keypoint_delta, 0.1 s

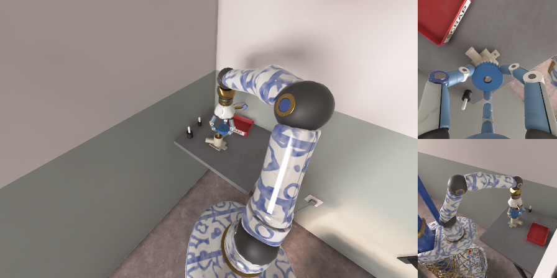R 71 509 531, 1 100 1, -35 1 -94, 52, tips 0 -34 146, 30 17 146, -29 18 146. Base. Head -12 48. Camera 1437, 0 74 67, 100 0 0

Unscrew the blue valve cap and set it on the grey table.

R543496490514500473486500524t500522492i474484488m527486488 B500500500 E500499
